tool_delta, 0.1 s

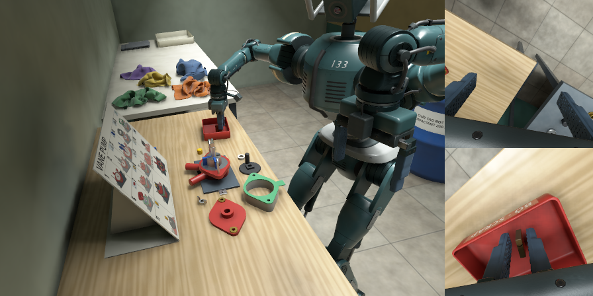R -49 589 1232, 0 100 1, -19 1 -98, 22. L 232 335 483, 0 100 0, 50 0 -86, 110. Base. Camera 624, -4 49 87, 100 8 0

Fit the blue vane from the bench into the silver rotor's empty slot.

R490509468500500497500 L500500500 B500500500
